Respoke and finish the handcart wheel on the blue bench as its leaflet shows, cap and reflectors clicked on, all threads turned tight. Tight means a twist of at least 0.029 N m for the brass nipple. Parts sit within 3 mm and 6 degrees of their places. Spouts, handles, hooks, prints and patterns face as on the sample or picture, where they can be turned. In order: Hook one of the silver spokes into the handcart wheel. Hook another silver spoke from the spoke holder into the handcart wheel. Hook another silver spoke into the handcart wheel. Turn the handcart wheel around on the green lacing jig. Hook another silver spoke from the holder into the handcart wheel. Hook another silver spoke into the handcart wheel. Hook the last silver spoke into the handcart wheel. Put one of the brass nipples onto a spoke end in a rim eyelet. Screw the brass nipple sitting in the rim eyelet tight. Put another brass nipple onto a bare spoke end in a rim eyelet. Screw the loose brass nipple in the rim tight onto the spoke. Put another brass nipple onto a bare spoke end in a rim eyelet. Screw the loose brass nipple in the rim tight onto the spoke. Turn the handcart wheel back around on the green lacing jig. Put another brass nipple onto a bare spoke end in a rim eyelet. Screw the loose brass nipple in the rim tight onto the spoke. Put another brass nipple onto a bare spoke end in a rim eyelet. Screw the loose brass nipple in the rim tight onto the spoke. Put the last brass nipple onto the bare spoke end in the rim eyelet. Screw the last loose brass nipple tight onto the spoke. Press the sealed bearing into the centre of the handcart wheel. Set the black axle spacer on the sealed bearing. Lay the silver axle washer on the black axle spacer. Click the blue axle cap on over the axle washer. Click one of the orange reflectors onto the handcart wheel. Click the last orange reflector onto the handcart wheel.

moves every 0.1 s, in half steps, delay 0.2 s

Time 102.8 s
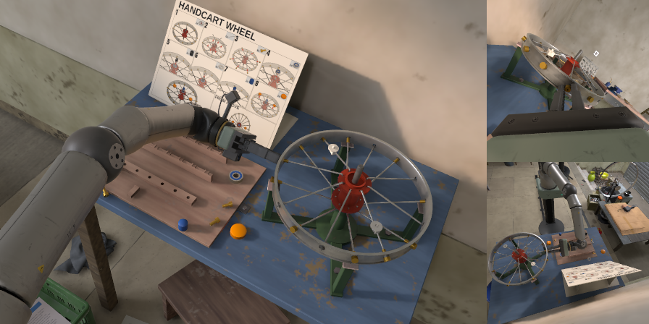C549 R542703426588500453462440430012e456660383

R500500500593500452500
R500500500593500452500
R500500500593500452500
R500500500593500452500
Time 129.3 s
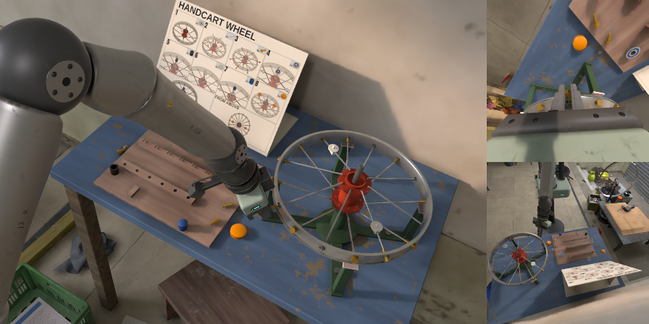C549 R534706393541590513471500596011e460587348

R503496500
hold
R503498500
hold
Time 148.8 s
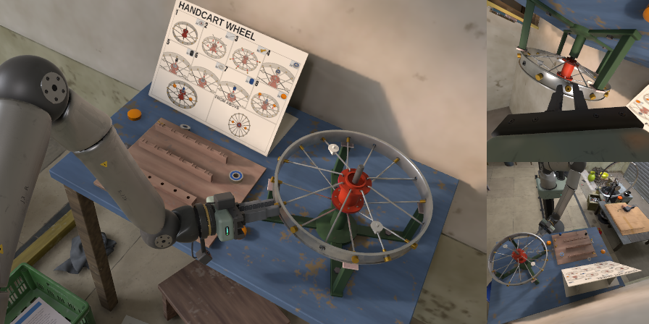C549 R539703394596500529475555580019e440623379

R500500500406500470500
R500500500406500470500
R498500499412500472500
R500500500422500475500
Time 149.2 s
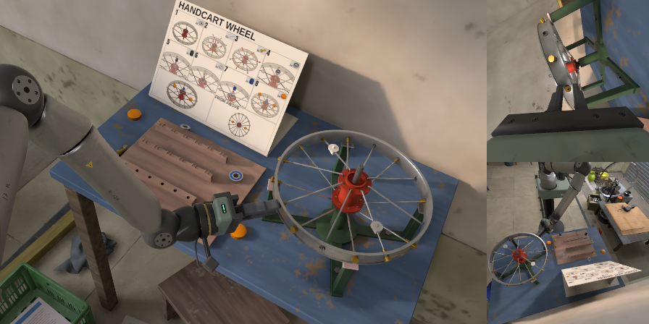C549 R539703394596500529493597521019e428630381

R502500501441500480500
R503500503460500485500
R503500500478502492500
hold
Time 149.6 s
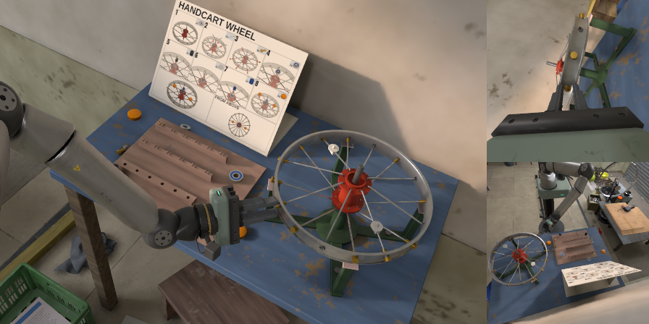C549 R539703395596500529511593464019e419638382

hold
hold
R500502500502500501491
hold
hold
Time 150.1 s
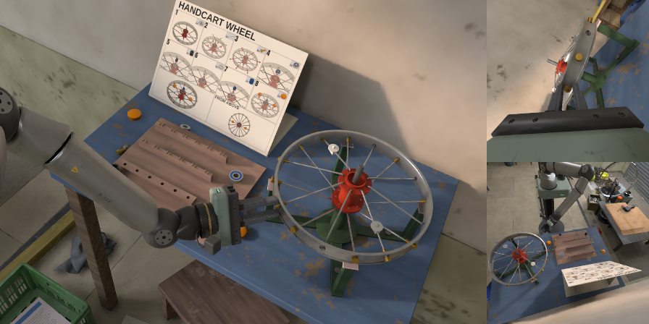C549 R539703395596500529514588455019e418640382

hold
R500500500512500505500
R500502500532500511500
R500502500557500518500
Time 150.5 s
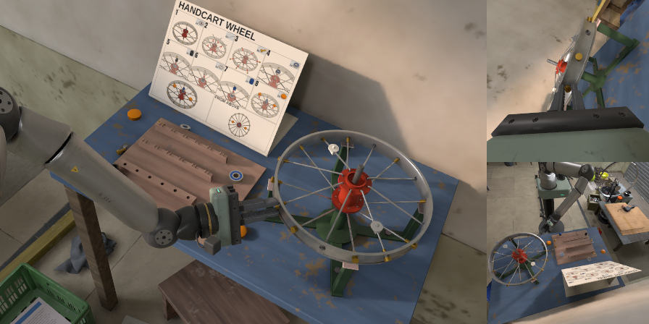C549 R539703395596500529513589456012e418640382

R500502500579500526500
R500502500594500530500
R500500500597500533500
R500500500597500533500
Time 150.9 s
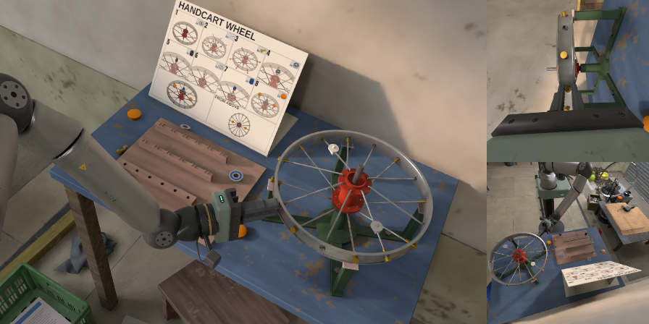C549 R539703395596499529499600504012e424634382

R503500500597500533500
R503500500598500531500
R503500500598500531500
R503500500597500533500
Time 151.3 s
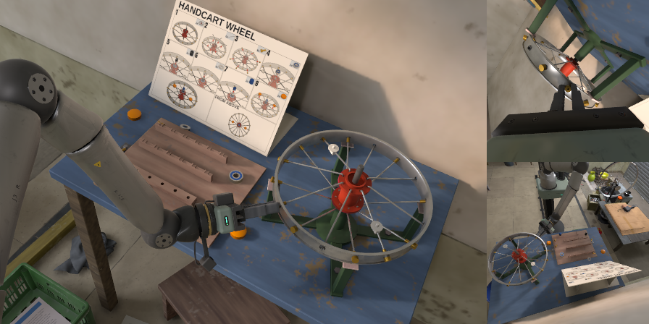C549 R539703395596500529478567571012e436626380

R503500500597500533500
R503500500598502531500
R503500500598502531500
R503500500598500531500
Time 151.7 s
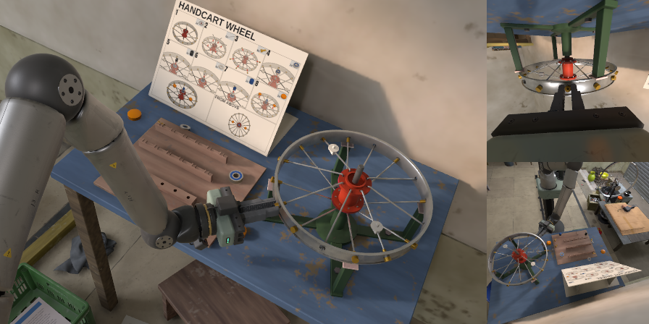C549 R539703395596500529471495595012e447620376

R503500500598500531500
R503500500597500533500
R503500500597500533500
R504500498598502531500
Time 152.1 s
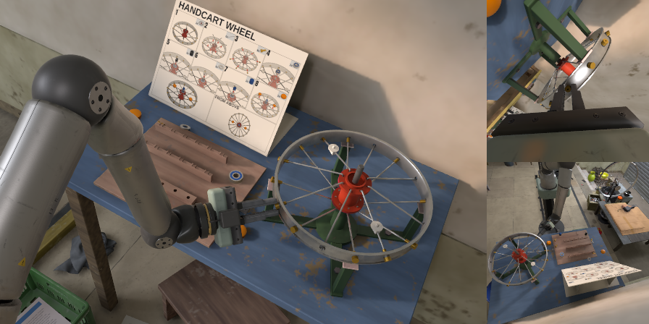C549 R539703395596500529481425563012e458616372

R503500497598502531500
R503500497592500529500
R504500495579500526500
R505502497563502521500
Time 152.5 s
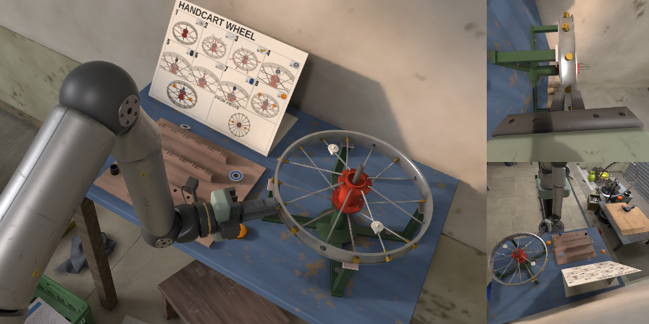C549 R539703395596500529502400495012e468614367

R505504497544502516500
R505504497525500510500
R505506497511500506500
hold
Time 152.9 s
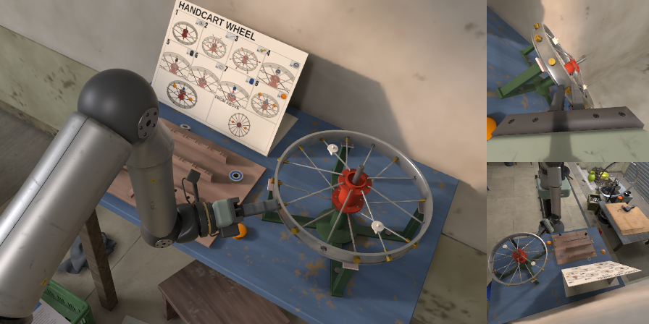C549 R539702395596499529514413453012e475614364

hold
R505506497511502506500
R505506497525502510500
R505508497530502511500
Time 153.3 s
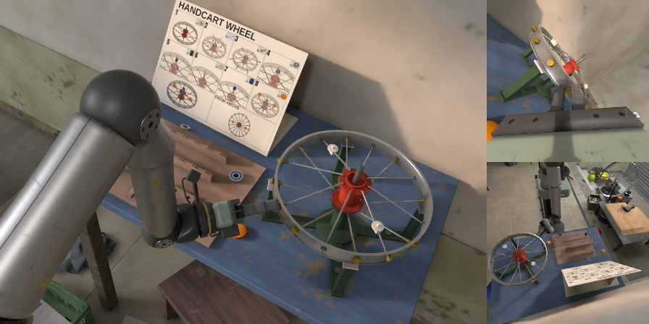C549 R539702395595499530515415449012e476614363

R505508497527500512500
R505510497516500508500
hold
hold
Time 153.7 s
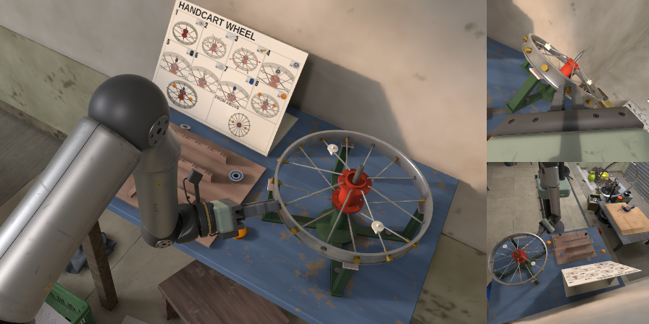C549 R539702395596499529520429432012e479614361

R502500501500500500500
hold
hold
hold
R500500500500500500500
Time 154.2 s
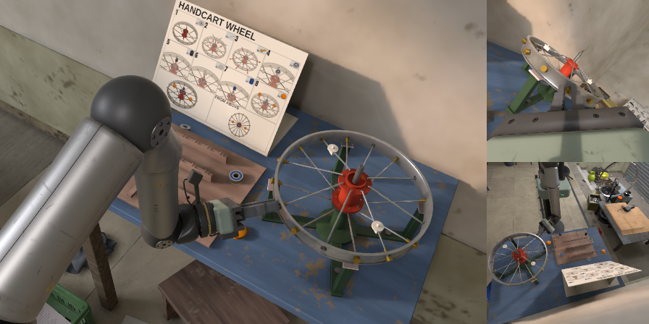C549 R539702395596498529520431430012e479614361

hold
hold
hold
R500500500500500500507
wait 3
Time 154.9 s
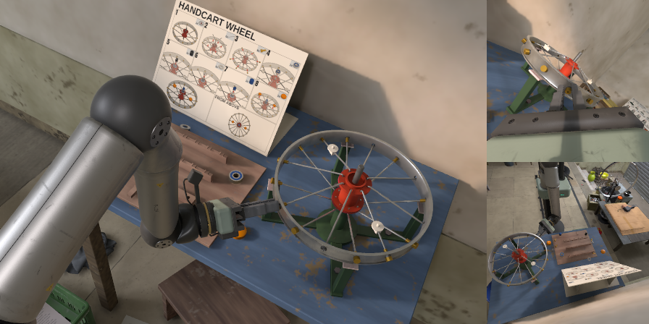C549 R539702395596498529520431430019e479614361

R495506496496500502500
R489510494492500501500
R482506493480500496500
R477504494466500491503
R474502497449500484500
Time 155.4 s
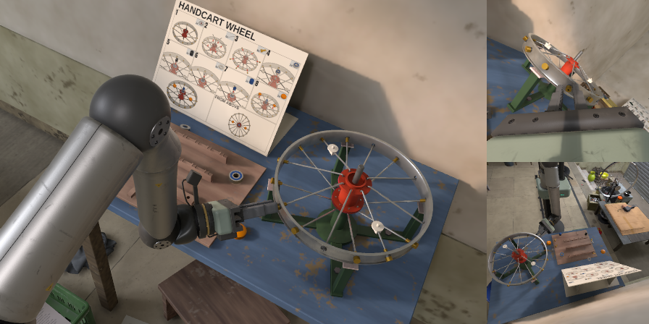C549 R538703394596500529520429432019e479614362

R476502498430500479500
R482502500417500476500
R486504501409498475500
R489504504407498475500
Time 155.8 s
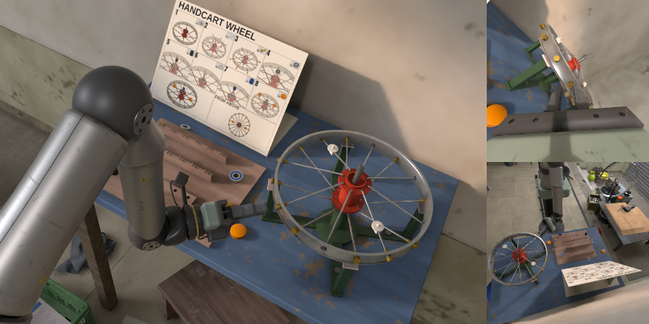C549 R532703394596501529511407465022e471613365

R489504504407496475500
R488504505405496477500
R491504505405494477500
R491506505407492478500
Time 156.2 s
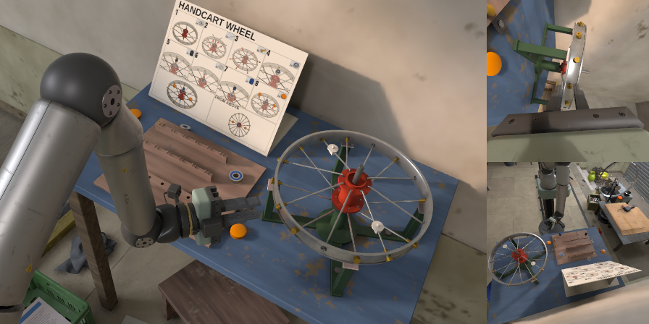C549 R530704394595504530493406534022e461612369

R491506505406492480500
R491506505404490481500
R492506506405486484500
R492508506405484484500
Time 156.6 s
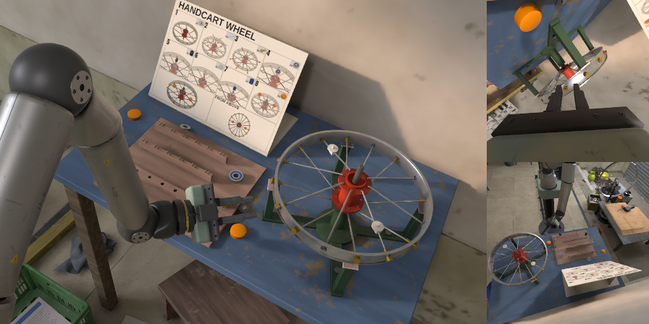C549 R527705396595511529478455587022e451611371

R491508508406480485500
R491508508406478488500
R492508506406476488500
R491510508406470488500
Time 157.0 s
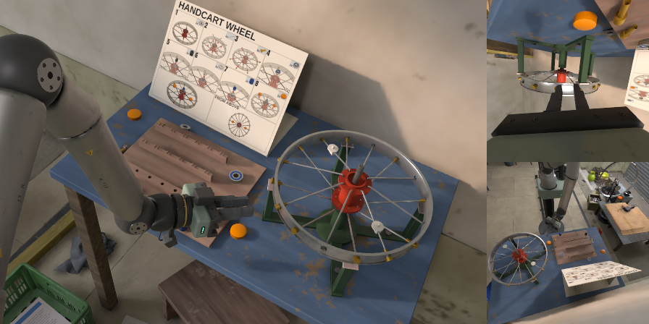C549 R525707397593522529465526590022e442609371

R491512508407466491500
R489512507409464495500
R488512508410462496500
R490512510413456496500
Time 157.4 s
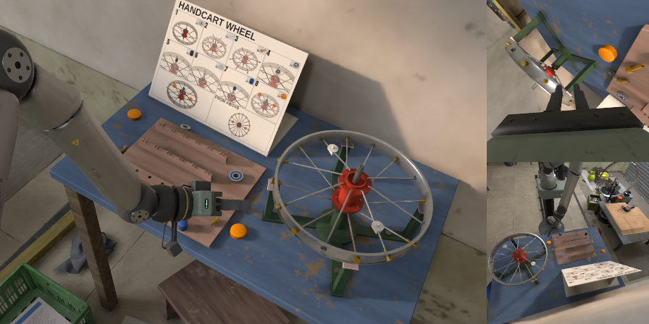C549 R524709399589537529454579541022e433607371

R490512510415452500500
R489514507418448502500
R486514507421444505500
R486516507423440509500
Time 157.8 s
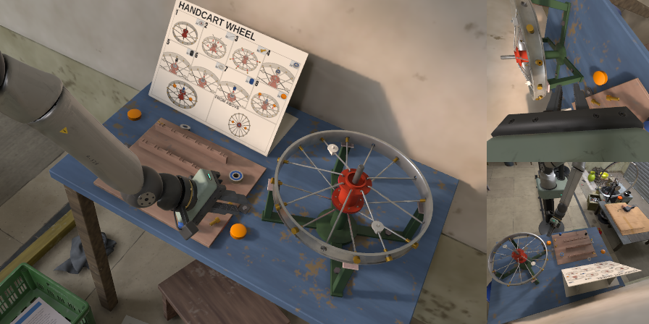C549 R521712401580555526454583468022e425606370

R487516510427436513500
R488518508435436519500
R485518509441434524500
R482518509447434529500e608462467
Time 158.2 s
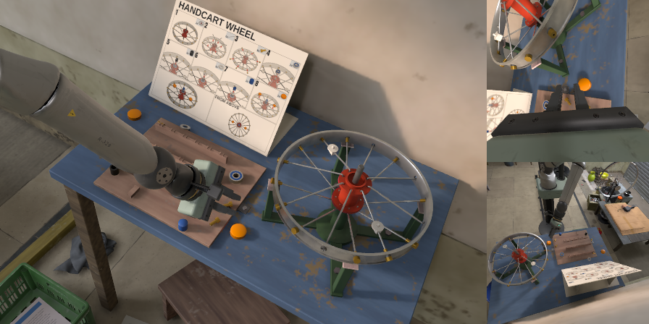C549 R518716403564574521479543412022e426604368

R484518507456438534500e616474466
R484520507464442538500
R484520507471446541500
R484522507478456539500
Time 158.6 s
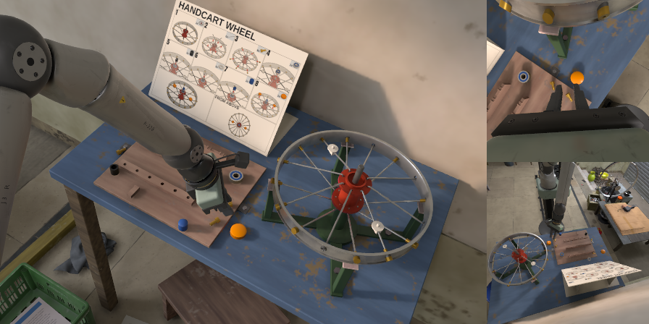C549 R515720404537592512522504402022e448596362

R486522504485468534500e596526478
R489520504491478524500e575526481
R496514502496488515500e544520490
R495510503e521512496
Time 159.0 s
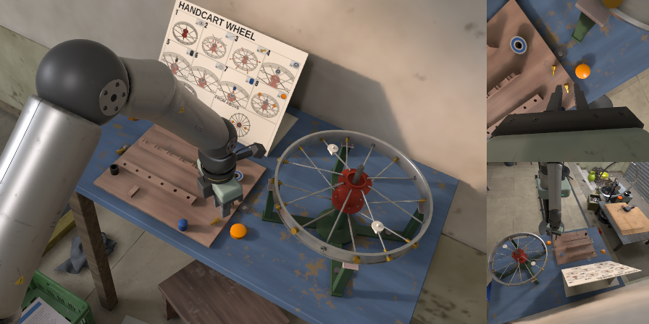C549 R511724406507600502554498416022e470599356

R499504502500500503500
hold
hold
R499514502
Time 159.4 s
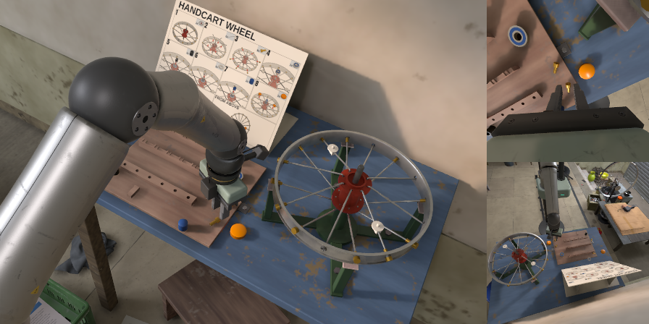C549 R511726406500600500558500419022e477602354

R499526502498500499500e517516504
R500532500e519520505
R501534498
R499526502
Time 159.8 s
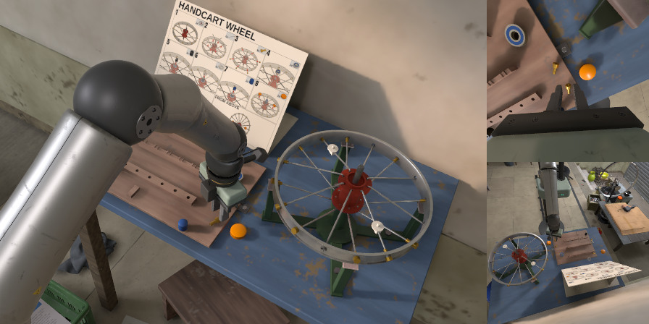C549 R511729406500600500558500419022e478604355

R500516500
R500506500
R500502500
R500500500500500500478
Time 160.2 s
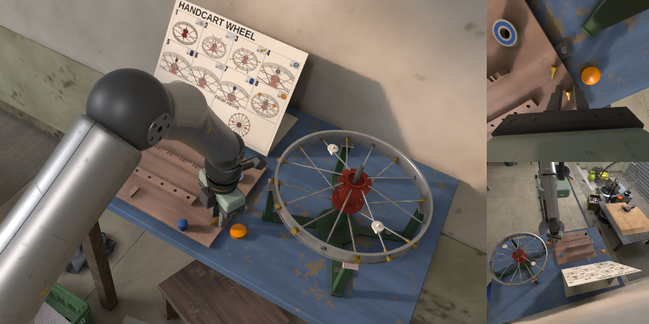C549 R511735406500600499558499419022e480607356

hold
hold
hold
hold
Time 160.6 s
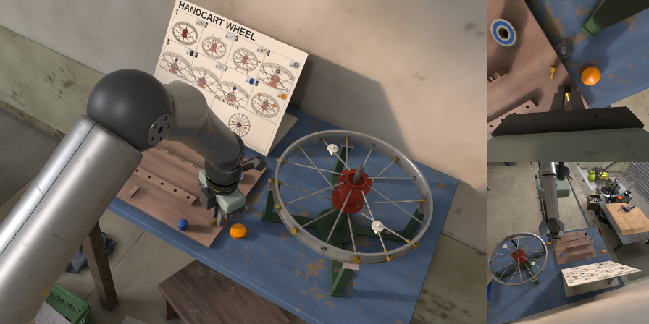C549 R511735406500600499558499419011e480608356

hold
R500494500
R501486498500502500500
R506474492503512500500
R514462483506524499500
R523456469507544498500
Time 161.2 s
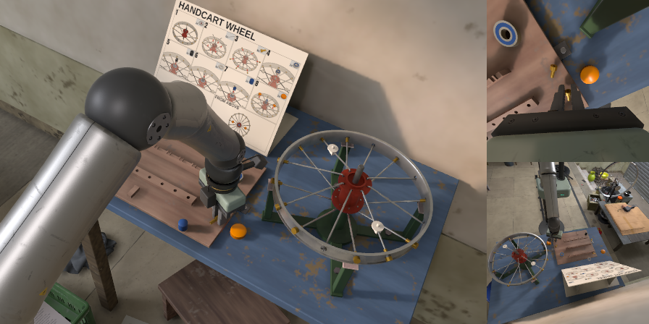C549 R511733406500600500557500418011e480607356

R533458460510564498500
R541464450514580499500
R547472443517590501500e496464463
R549478440519592505500e502470463
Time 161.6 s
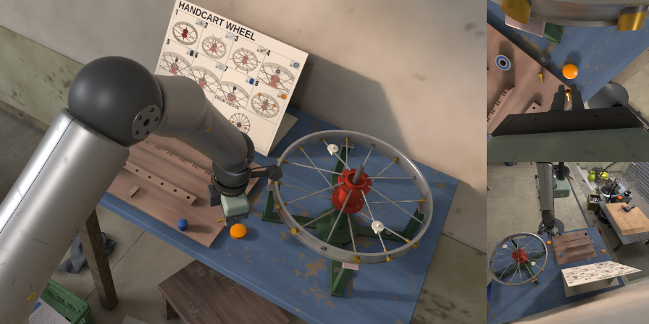C549 R517724398503600506520506402011e478598349

R551482441521592506500
R554482441522592508500
R554484441522592511500
R554484443523592513500
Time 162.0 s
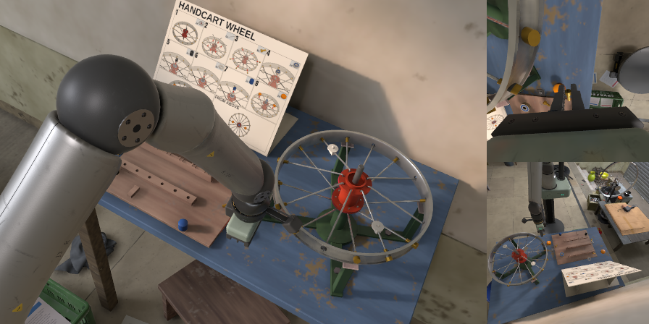C549 R528719385508598518451520415011e479591340

R553486445524590517500
R554484446526590519500
R557484449528588520500e526494449
R557480459528580523500e521496458
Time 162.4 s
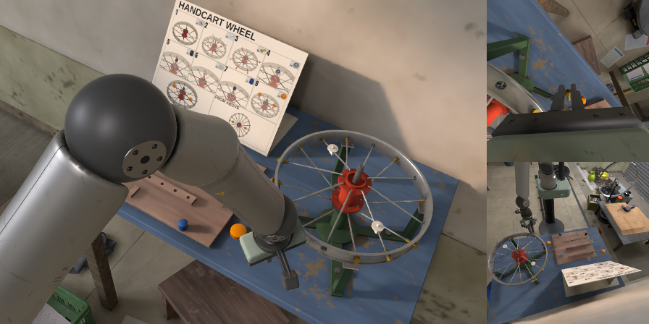C549 R540716372514595528406522472011e484587329

R557476469526572522500
R550474484520554516500
R538476498514536511500
R525482507506520505500
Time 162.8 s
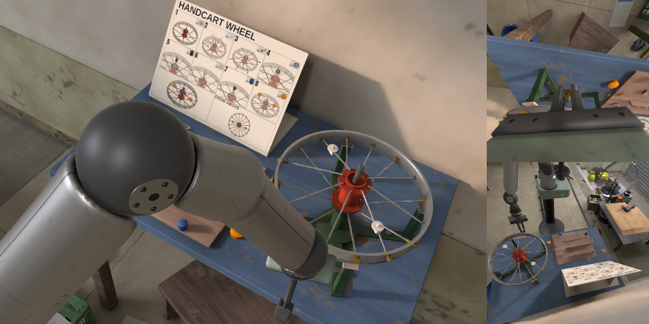C549 R552711363519591538406506533011e489586319

R514488509502508501500
hold
R502498501
hold
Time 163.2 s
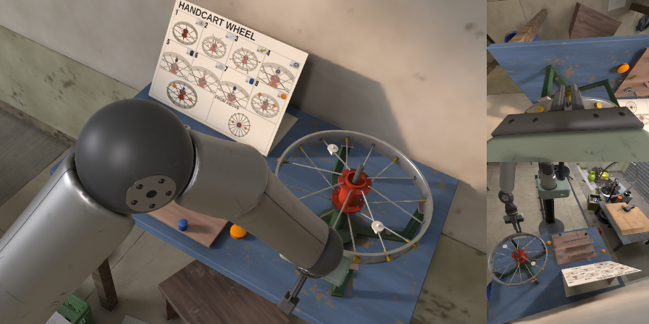C549 R557707364521590539411500546011e489586320

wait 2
R503500503
R505498507502498501500
R505498507
R503498503
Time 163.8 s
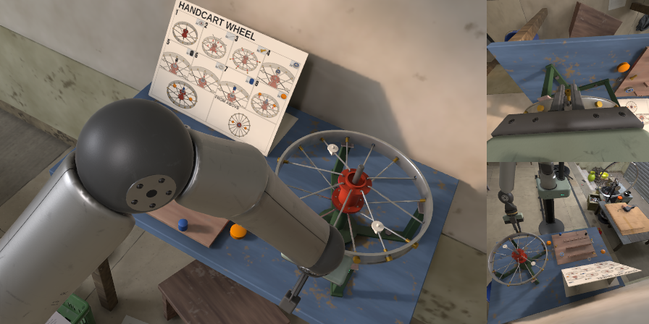C549 R557707365520590539411500545011e489587320

R502498504
hold
R502498501
R502496501
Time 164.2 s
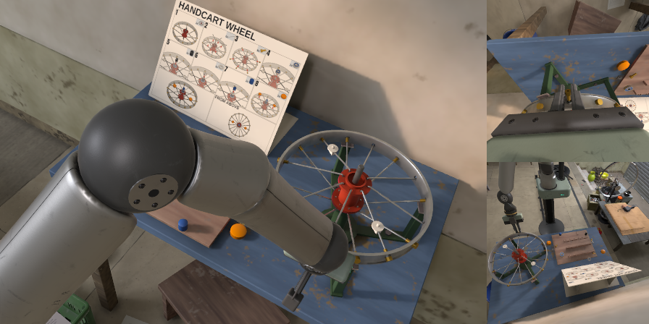C549 R558707366520590540411500545011e489587321

hold
R500498503
R502498504
R503500505
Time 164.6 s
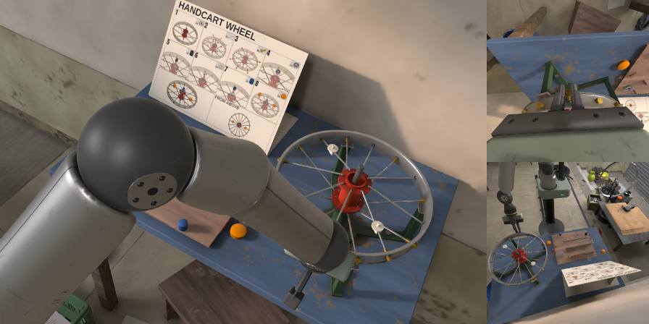C549 R558706366520590540411500545011e489587321

R502500507
R502498507
R504498508
R504498508
